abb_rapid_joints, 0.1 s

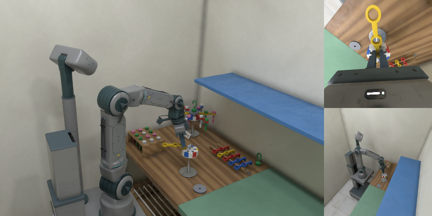R joints -27 -6 -10 119 -13 57 49, 431 71 172, 23 -10 -97, 44 90 1, 9. Torso joints 376. Base. Camera -287 -1035 934, 43 81 -40, 89 -46 3
MoveAbsJ [-26.7,-6.4,-9.5,119.1,-12.7,56.8,49.2], vmax, fine, tool0;
g_MoveTo 9.0;
Set_torso [376.2];
Set_base [0.0,0.0,0.0];

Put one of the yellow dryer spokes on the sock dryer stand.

MoveAbsJ [-26.6,-6.2,-9.5,119.9,-12.8,55.8,49.4], vmax, fine, tool0;
g_MoveTo 0.0;
